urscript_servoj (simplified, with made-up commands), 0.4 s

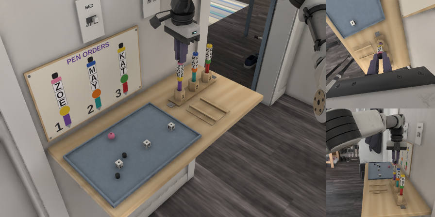R joints 52 113 -81 105 -65 92 156, 700 37 172, 0 0 -100, 98 -18 0, 12. Torso joints 557. Camera 170 684 670, 52 -56 -65, -73 -68 -1
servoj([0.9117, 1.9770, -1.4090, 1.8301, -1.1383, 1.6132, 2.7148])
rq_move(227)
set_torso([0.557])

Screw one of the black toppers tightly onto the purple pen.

servoj([0.9120, 1.9748, -1.4106, 1.8328, -1.1412, 1.6115, 2.7100])
rq_move(192)
